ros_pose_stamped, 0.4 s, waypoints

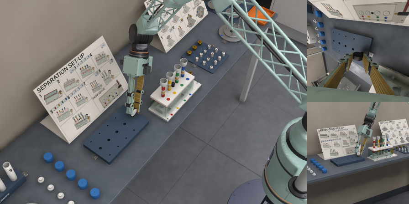R 750 236 74, -26 51 -82, 0 -85 -53, 41. Camera 30 1064 1492, 37 -50 -78, -80 -60 1
pose: {position: {x: 0.7499, y: 0.2359, z: 0.0740}, orientation: {x: -0.953, y: -0.036, z: 0.124, w: 0.274}}
gripper: {position: 0.0405}

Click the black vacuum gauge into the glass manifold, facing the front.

pose: {position: {x: 0.7512, y: 0.2344, z: 0.0969}, orientation: {x: -0.953, y: -0.036, z: 0.124, w: 0.274}}
gripper: {position: 0.0309}
